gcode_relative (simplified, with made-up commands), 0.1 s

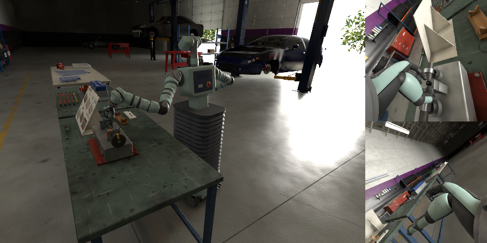R 402 -275 149, 21 98 -5, 98 -20 9, 81, tips 13 -10 103, 18 89 104, 3 90 105. L 110 729 167, 1 0 -100, -89 -46 -1, 10, tips 14 -23 90, 15 -56 92, 6 -36 62. Base. Camera -1099 1230 666, 66 -64 -38, -69 -72 2

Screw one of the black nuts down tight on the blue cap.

T2 G91 G1 X-0.6 Y-0.2 Z3.3 A0.0 B0.0 C0.0 S10.4
